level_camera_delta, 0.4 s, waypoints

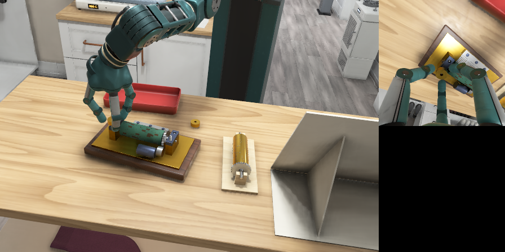R -148 491 685, 0 100 0, 98 0 -19, 36, tips 0 -25 153, 23 13 152, -23 13 152. Base. Camera 576, 4 59 81, 100 -6 0

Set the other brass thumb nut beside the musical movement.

R500500500500500500487t500508500i494497500m506497500 B500500500
